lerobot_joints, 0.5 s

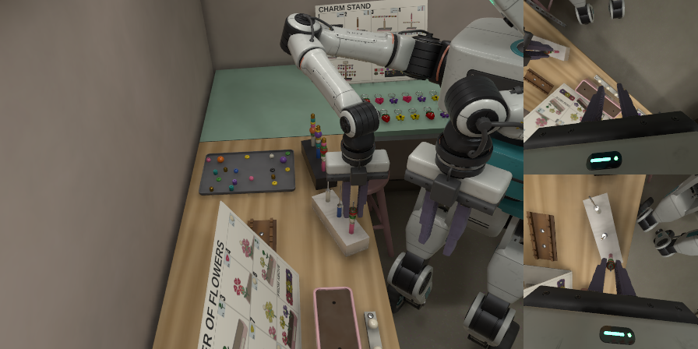R joints 115 49 -115 118 -78 77 25, 396 -208 122, 0 0 -100, -63 77 0, 20. L joints 112 4 -89 57 107 -105 55, 520 20 298, 0 0 -100, 0 100 0, 30. Torso joints 333. Base. Camera 1020 138 864, -53 -54 -66, -66 75 -9
{"right_j1.pos": 115.0, "right_j2.pos": 49.1, "right_j3.pos": -115.4, "right_j4.pos": 118.1, "right_j5.pos": -78.3, "right_j6.pos": 77.3, "right_j7.pos": 24.8, "right_grip.pos": 16, "left_j1.pos": 112.2, "left_j2.pos": 4.3, "left_j3.pos": -88.7, "left_j4.pos": 56.5, "left_j5.pos": 107.2, "left_j6.pos": -104.6, "left_j7.pos": 54.8, "left_grip.pos": 24, "t1.pos": 333.5, "forward.pos": 0.0, "left.pos": 0.0, "turn_left.pos": 0.0}

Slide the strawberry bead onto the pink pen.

{"right_j1.pos": 114.8, "right_j2.pos": 49.3, "right_j3.pos": -115.5, "right_j4.pos": 118.3, "right_j5.pos": -78.7, "right_j6.pos": 77.1, "right_j7.pos": 24.9, "right_grip.pos": 28, "left_j1.pos": 112.2, "left_j2.pos": 4.3, "left_j3.pos": -88.7, "left_j4.pos": 56.6, "left_j5.pos": 107.2, "left_j6.pos": -104.6, "left_j7.pos": 54.8, "left_grip.pos": 24, "t1.pos": 333.6, "forward.pos": 0.3, "left.pos": 0.0, "turn_left.pos": 0.0}
